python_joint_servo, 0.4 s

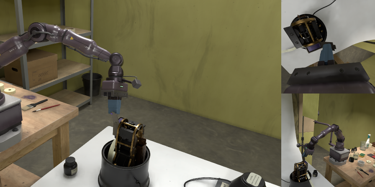R joints -25 49 -12 60 -19 67 -153, 551 102 317, 24 -39 -89, -11 -92 38, 0. Camera 974 -616 759, -38 83 -40, 89 45 9
arm.servo_j([-0.435, 0.850, -0.212, 1.039, -0.330, 1.163, -2.662])
arm.gripper.move(0.000)

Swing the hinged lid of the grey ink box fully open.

arm.servo_j([-0.450, 0.859, -0.206, 0.988, -0.330, 1.215, -2.658])
